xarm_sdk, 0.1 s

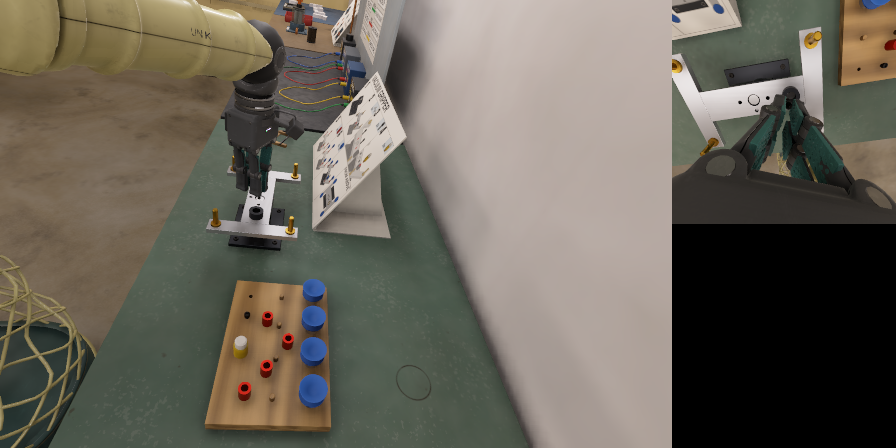R 746 -6 1006, 0 0 -100, -52 -86 1, 9. Camera 762 -584 1390, 21 75 -62, 98 -13 17
arm.set_servo_cartesian([745.7, -6.5, 1005.8, 179.7, 0.0, -31.2])
arm.set_gripper_position(65)

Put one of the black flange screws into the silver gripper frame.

arm.set_servo_cartesian([744.0, 7.1, 996.6, 179.7, 0.0, -11.2])
arm.set_gripper_position(3)
